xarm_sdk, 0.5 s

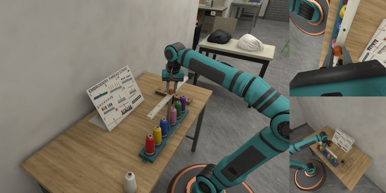R 391 -127 312, 0 0 -100, 91 41 0, 27. Base. Camera 127 733 883, 37 -74 -57, -89 -45 1
arm.set_servo_cartesian([391.0, -126.5, 311.8, 180.0, 0.0, 114.2])
arm.set_gripper_position(209)
base.move(0.0, 0.0, 0.0)

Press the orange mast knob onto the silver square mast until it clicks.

arm.set_servo_cartesian([391.0, -126.9, 311.9, 180.0, 0.0, 114.1])
arm.set_gripper_position(345)
base.move(0.2, -0.1, 0.0)
